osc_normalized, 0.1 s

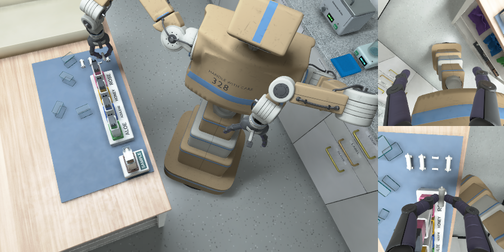R 33 -625 133, 0 -1 -100, -64 76 -1, 7, tips 0 -11 145, 0 13 146. L 270 85 310, 0 0 -100, 0 -100 0, 126, tips 0 75 146, 0 -74 147. Base. Camera 725 -77 1269, -40 -4 -91, -32 94 10

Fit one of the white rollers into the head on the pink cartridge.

[0.038, 0.054, 0.065, 0.000, 0.000, 0.000, 1.00, 0.000, 0.000, 0.000, 0.000, 0.000, 0.000, 0.000, 0.000, 0.000, 0.000, 0.000, 0.000, -1.00, 0.000, 0.000, 0.000, 0.000, 0.000, 0.000, 0.000, 0.000, 0.000]
